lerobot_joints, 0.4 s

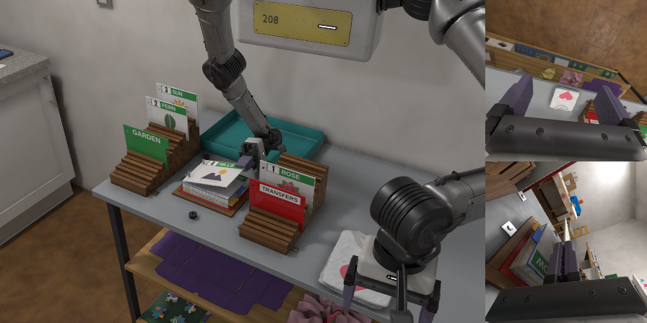R joints -30 13 -74 38 -108 -109 81, -78 -204 89, 99 -12 -3, 0 -24 97, 2. L joints 51 45 -56 95 63 -95 41, 536 289 387, 0 0 -100, 0 -100 0, 94. Torso joints 653. Base. Camera 1016 275 943, -75 -33 -57, -40 92 0
{"right_j1.pos": -30.0, "right_j2.pos": 12.8, "right_j3.pos": -74.2, "right_j4.pos": 38.1, "right_j5.pos": -107.8, "right_j6.pos": -108.6, "right_j7.pos": 80.8, "right_grip.pos": 2, "left_j1.pos": 50.5, "left_j2.pos": 44.8, "left_j3.pos": -56.3, "left_j4.pos": 94.8, "left_j5.pos": 63.4, "left_j6.pos": -95.3, "left_j7.pos": 40.5, "left_grip.pos": 100, "t1.pos": 652.7, "forward.pos": 0.0, "left.pos": 0.0, "turn_left.pos": 0.0}

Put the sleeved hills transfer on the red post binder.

{"right_j1.pos": -30.1, "right_j2.pos": 13.1, "right_j3.pos": -74.3, "right_j4.pos": 38.8, "right_j5.pos": -107.7, "right_j6.pos": -108.4, "right_j7.pos": 80.8, "right_grip.pos": 19, "left_j1.pos": 50.5, "left_j2.pos": 44.8, "left_j3.pos": -56.3, "left_j4.pos": 94.8, "left_j5.pos": 63.4, "left_j6.pos": -95.3, "left_j7.pos": 40.6, "left_grip.pos": 100, "t1.pos": 652.7, "forward.pos": 0.0, "left.pos": 0.1, "turn_left.pos": 0.0}
